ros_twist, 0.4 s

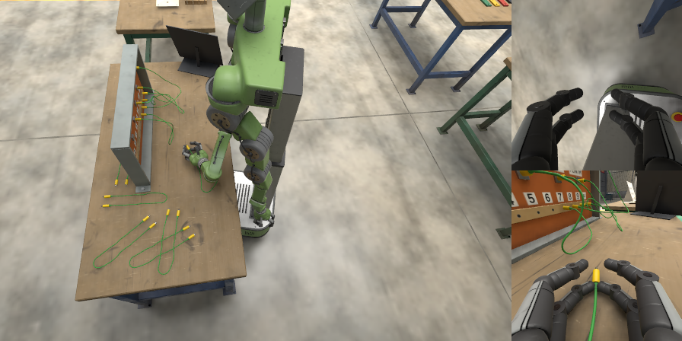R 320 25 867, 65 -70 -31, -73 -68 0, 22, tips 18 -19 147, 18 19 146, -18 7 143, -18 -11 145. L -148 275 571, -27 11 -96, 96 1 -27, 40, tips 18 28 147, 18 -28 147, -18 -28 147, -18 28 147. Base. Camera -27 821 2112, -1 -50 -87, -99 -11 8

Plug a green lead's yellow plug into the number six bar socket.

right_twist: {linear: {x: 0.001, y: 0.000, z: 0.080}, angular: {x: 0.00, y: 0.00, z: 0.00}}
right_gripper: {position: 0.022}
right_thumb: {thumb_x: 0.000, thumb_y: 0.000, thumb_z: 0.000}
right_index: {index_x: 0.000, index_y: 0.000, index_z: 0.000}
right_middle: {middle_x: 0.000, middle_y: 0.000, middle_z: 0.000}
right_ring: {ring_x: 0.000, ring_y: 0.000, ring_z: 0.000}
left_twist: {linear: {x: 0.000, y: 0.000, z: 0.000}, angular: {x: 0.00, y: 0.00, z: 0.00}}
left_gripper: {position: 0.040}
left_thumb: {thumb_x: 0.000, thumb_y: 0.000, thumb_z: 0.000}
left_index: {index_x: 0.000, index_y: 0.000, index_z: 0.000}
left_middle: {middle_x: 0.000, middle_y: 0.000, middle_z: 0.000}
left_ring: {ring_x: 0.000, ring_y: 0.000, ring_z: 0.000}
cmd_vel: {linear: {x: 0.000, y: 0.000}, angular: {z: 0.000}}
